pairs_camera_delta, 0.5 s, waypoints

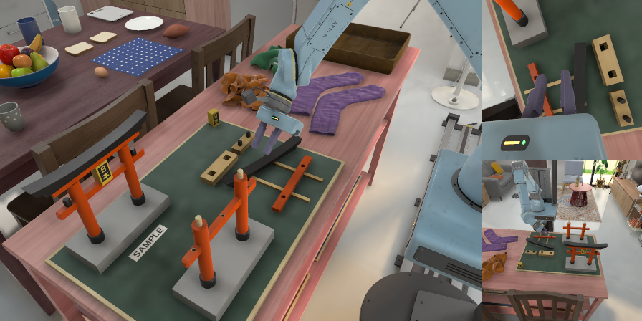R 40 -38 836, -42 90 9, -76 -41 50, 24. Base. Camera 660, -3 -75 -66

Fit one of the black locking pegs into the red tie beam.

position x=-23 y=-65 z=+158 rotation rx=-0.6 ry=+8.0 rz=+8.6 grip=+3 | base forward=+0 left=+0 turn_left=+0.0
